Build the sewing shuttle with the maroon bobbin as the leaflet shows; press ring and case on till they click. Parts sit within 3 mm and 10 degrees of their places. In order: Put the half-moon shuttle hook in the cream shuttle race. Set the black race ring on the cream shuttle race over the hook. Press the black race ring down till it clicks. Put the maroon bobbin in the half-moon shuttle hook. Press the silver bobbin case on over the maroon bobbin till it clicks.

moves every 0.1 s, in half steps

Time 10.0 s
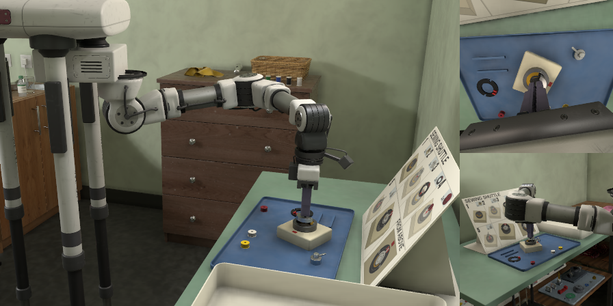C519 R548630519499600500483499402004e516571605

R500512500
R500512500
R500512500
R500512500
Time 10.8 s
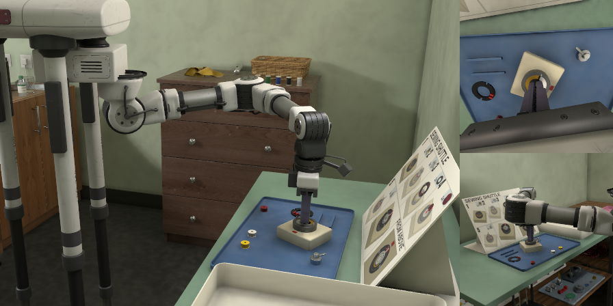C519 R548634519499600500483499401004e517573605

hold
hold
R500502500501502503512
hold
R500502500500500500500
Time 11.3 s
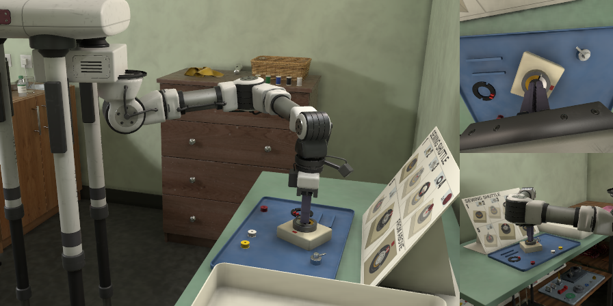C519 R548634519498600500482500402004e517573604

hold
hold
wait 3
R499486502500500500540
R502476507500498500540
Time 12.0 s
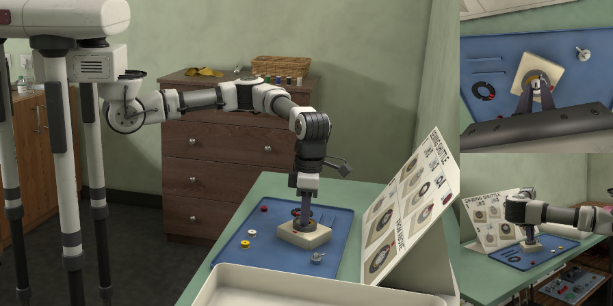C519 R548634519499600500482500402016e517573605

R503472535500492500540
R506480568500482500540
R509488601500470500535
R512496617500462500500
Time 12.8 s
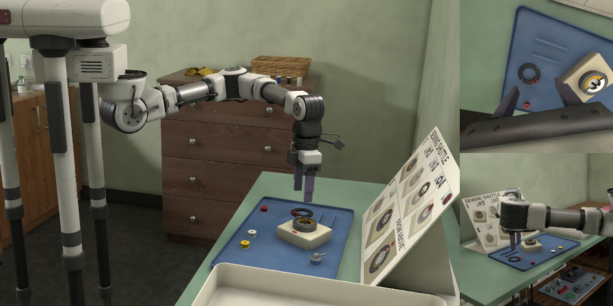C519 R551631551500600499518499402072e505571631

R501542522502490501500
R502530507
hold
R500506500
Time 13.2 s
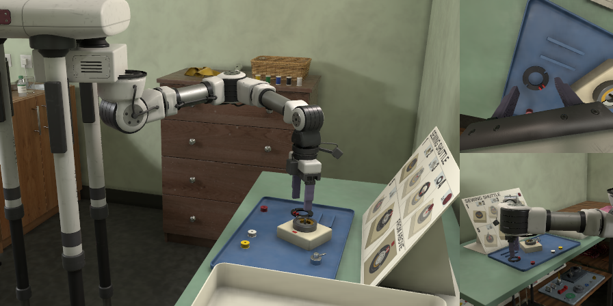C519 R551638556499600500524500403072e504574633

R500500500
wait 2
R502510501
R504520501
R504530501
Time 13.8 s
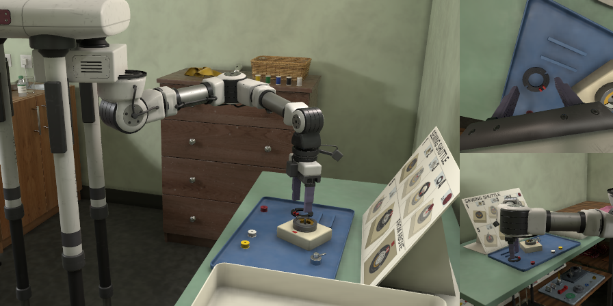C519 R551640556499600500524500403072e504575633

R504530501501500498500
R500526500
R500516500
R500508500
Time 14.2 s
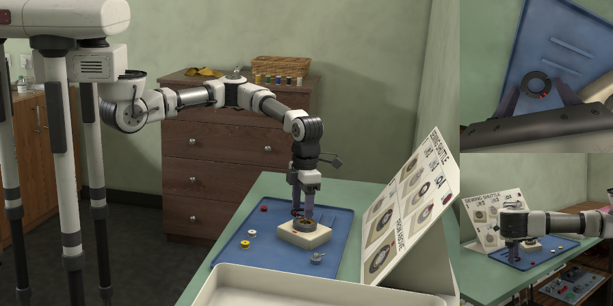C519 R552645556500600500524500403072e504577633

hold
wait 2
R500500500500500500460
R500500500500500500460
R500500500500500500460
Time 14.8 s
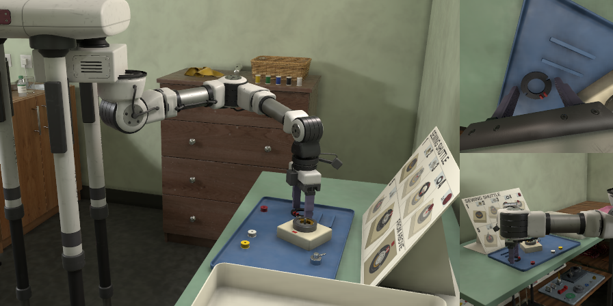C519 R552646556500600500524500403067e504577633

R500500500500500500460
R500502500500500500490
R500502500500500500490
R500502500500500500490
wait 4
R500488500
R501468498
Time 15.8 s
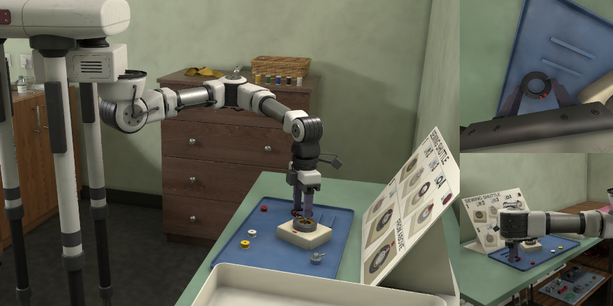C519 R552645556500600500524500403058e504577633

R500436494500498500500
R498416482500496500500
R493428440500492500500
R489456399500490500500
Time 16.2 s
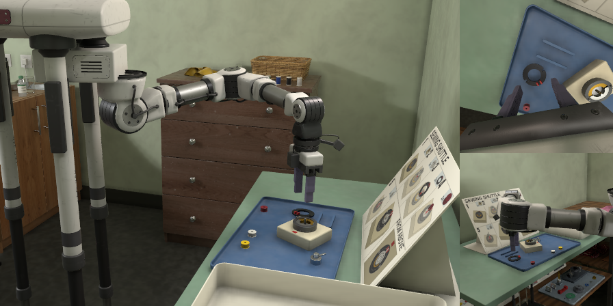C519 R551631551501600500527499404055e505570630

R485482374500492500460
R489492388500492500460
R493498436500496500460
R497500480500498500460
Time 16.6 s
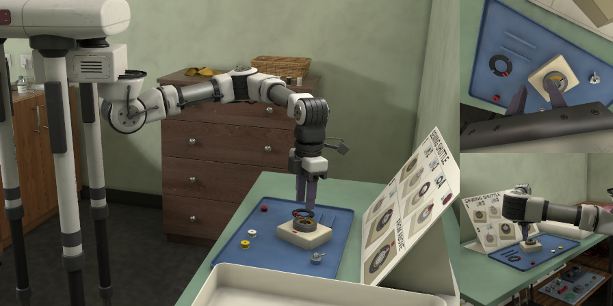C519 R549628530500600500532500405033e513568614

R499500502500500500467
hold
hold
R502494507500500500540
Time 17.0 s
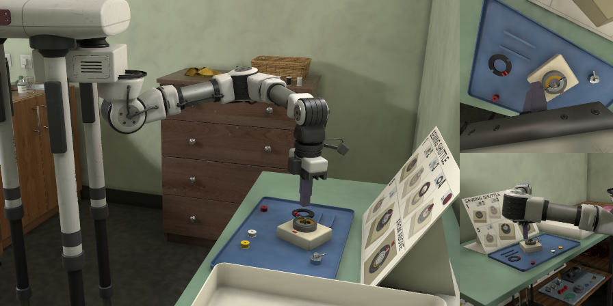C519 R549628530500600500532500405000e513568614

R502490518500500500540
R505502540500502500540
R510520563500506500540
R514534581500508500540
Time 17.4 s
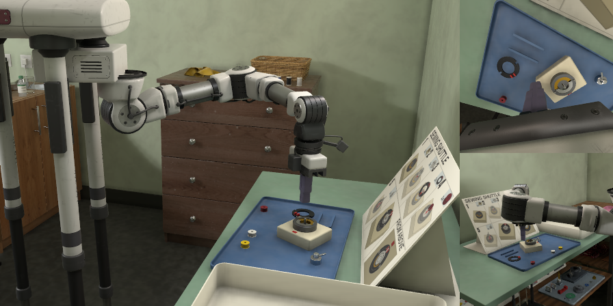C519 R550629537500600500531500405000e511568619

R514536586500510500540
R510534574500508500540
R508530556500506500540
R506524536500504500540
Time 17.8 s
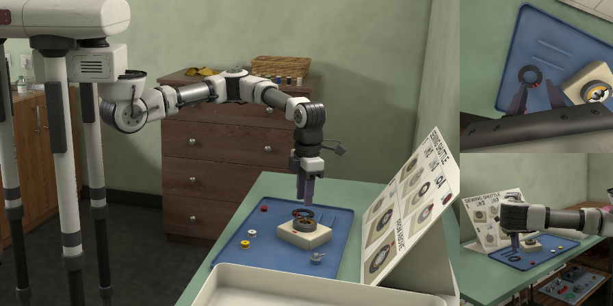C519 R552636552501600500525500403045e506572630

R503520520500502500527
hold
hold
hold
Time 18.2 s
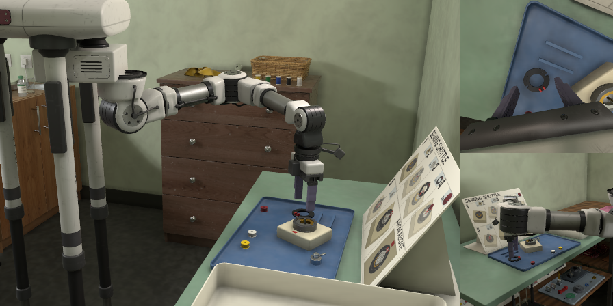C519 R553638555500600500524500403072e505573632

R500500500
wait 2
R498510499
R499520497
R499528497
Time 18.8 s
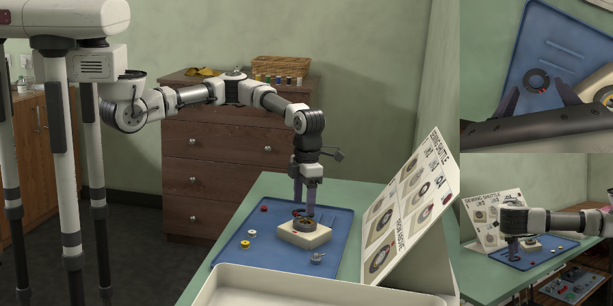C519 R553641555501600500524500403072e505574632

R500530500
R498524499
R498516499
R500508500
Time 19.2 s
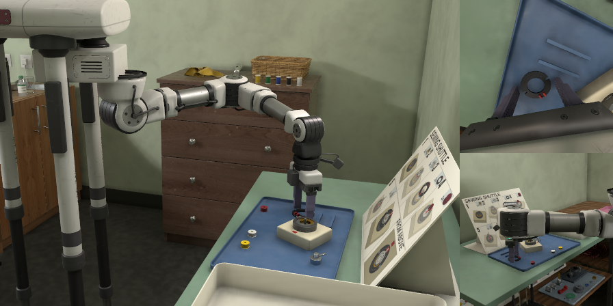C519 R552645555500600500524500403072e505577632

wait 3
R500500500500500500460
R500500500500500500460
R500500500500500500460
hold
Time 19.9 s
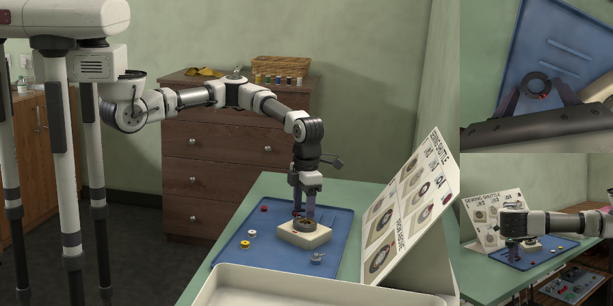C519 R552646555501600500524500403064e505577632

hold
R500500500500500500460
R500500500500500500490
R500500500500500500490
R500500500500500500490
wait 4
R500486500
R501468498
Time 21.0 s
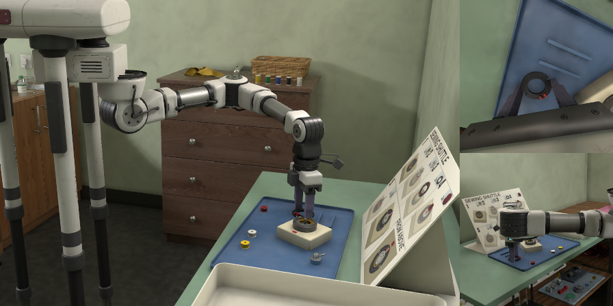C519 R552645555500600500524500403057e505576632

R500438494500498500500
R496418482500494500500
R491430442500490500500
R487458400500486500500
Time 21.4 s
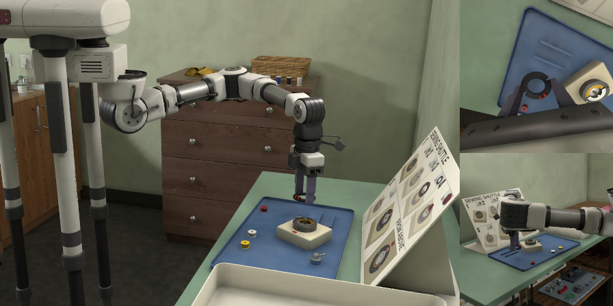C519 R552631550501600500528499404057e506569629

R484482378500486500500
R485490380500486500500
R487496400500490500500
R490502420500492500500
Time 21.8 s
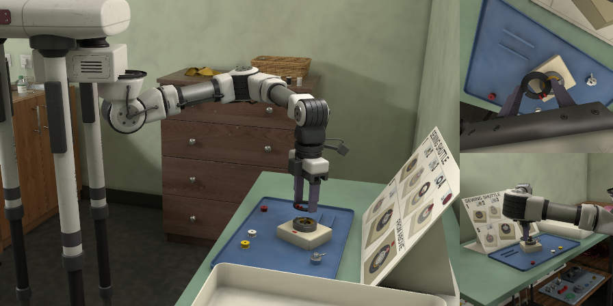C519 R549629526500600500537500407057e514567610

R495510449
R497514473
R499510491
R499504497
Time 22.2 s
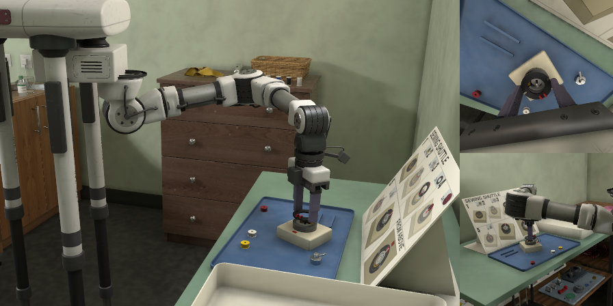C519 R548631519500600500539500408057e516569604

hold
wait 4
R502504501
R502506501
R502508501
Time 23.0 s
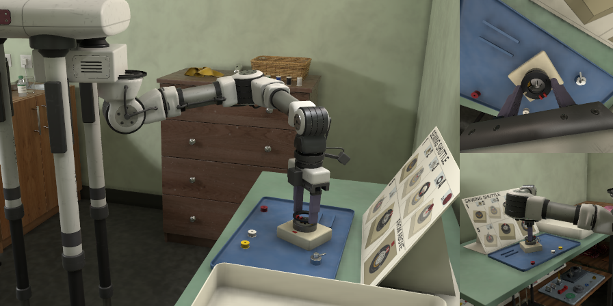C519 R548632519500600500539500408057e516569604

R500508500
R500510500
R500508500
R500508500
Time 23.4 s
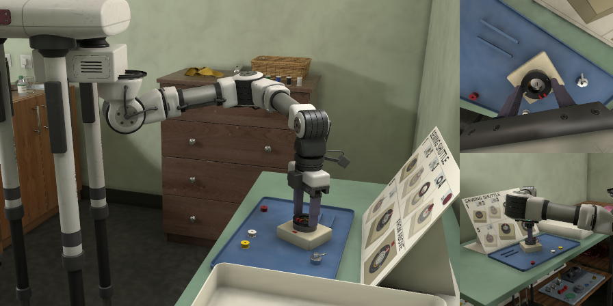C519 R548633519500600500539500408057e516570604

R500506500
hold
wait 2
R500500500499500502510
hold
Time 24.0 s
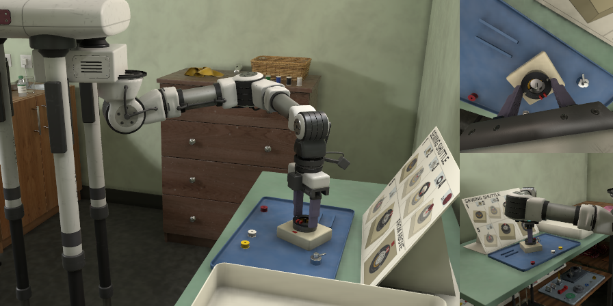C519 R548634519500600500539500408057e516570604

hold
hold
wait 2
R500496500
R500486500
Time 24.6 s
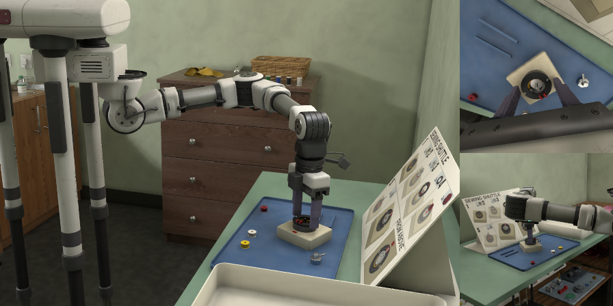C519 R548634519500600500539500408067e516570604

R500484500
R499490502
hold
R500500500
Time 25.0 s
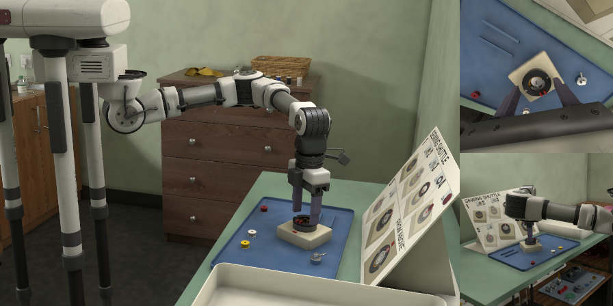C519 R548632520500600500539500408067e516569605

hold
R500500500500500500460
R500500500500500500460
R500500500500500500460
hold
R500500500500500500461
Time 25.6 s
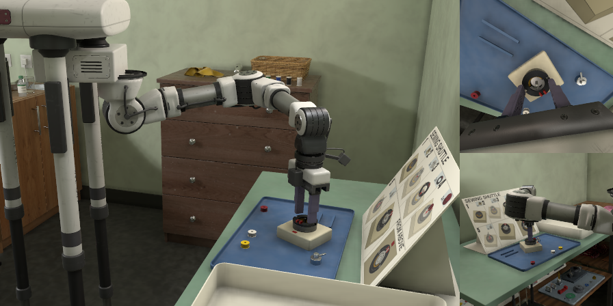C519 R548632519500600500539500408040e516569605

hold
hold
hold
R500502500
R500506500
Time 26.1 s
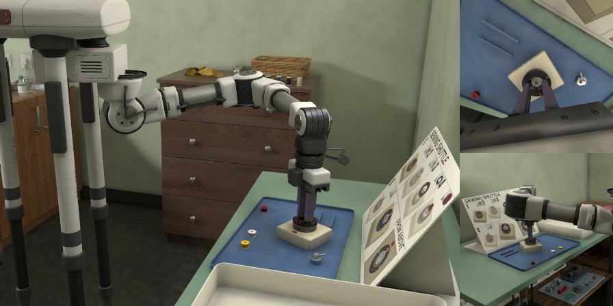C519 R548632519500600500539500408023e516569605

R500512500
R500516500
R500518500
R500522500
